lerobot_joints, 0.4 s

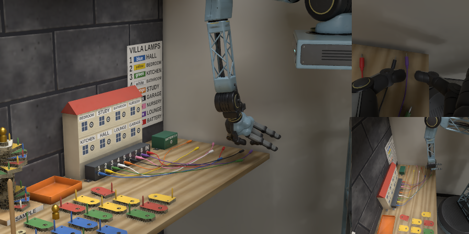R joints 40 78 -3 110 65 -40 94, 325 -486 54, -29 -58 -76, -94 33 11, 16, tips 0 -21 158, 30 125 157, 0 18 160, -30 125 157. Torso joints 827. Base. Camera 234 1792 709, 17 -96 -23, -98 -17 0
{"j1.pos": 40.2, "j2.pos": 78.2, "j3.pos": -3.0, "j4.pos": 110.0, "j5.pos": 65.4, "j6.pos": -40.2, "j7.pos": 93.5, "grip.pos": 11, "thumb_x.pos": 0.0, "thumb_y.pos": -21.1, "thumb_z.pos": 157.9, "index_x.pos": 30.3, "index_y.pos": 125.1, "index_z.pos": 156.7, "middle_x.pos": 0.0, "middle_y.pos": 18.4, "middle_z.pos": 159.8, "ring_x.pos": -30.3, "ring_y.pos": 124.6, "ring_z.pos": 157.0, "t1.pos": 826.5, "forward.pos": 0.0, "left.pos": 0.0, "turn_left.pos": 0.0}

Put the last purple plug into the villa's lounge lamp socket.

{"j1.pos": 40.4, "j2.pos": 79.3, "j3.pos": -3.2, "j4.pos": 109.4, "j5.pos": 63.2, "j6.pos": -40.5, "j7.pos": 94.4, "grip.pos": 11, "thumb_x.pos": 0.0, "thumb_y.pos": -21.9, "thumb_z.pos": 157.8, "index_x.pos": 30.3, "index_y.pos": 125.7, "index_z.pos": 155.9, "middle_x.pos": 0.0, "middle_y.pos": 18.5, "middle_z.pos": 159.7, "ring_x.pos": -30.3, "ring_y.pos": 125.4, "ring_z.pos": 156.7, "t1.pos": 826.4, "forward.pos": -0.1, "left.pos": 0.0, "turn_left.pos": 0.0}
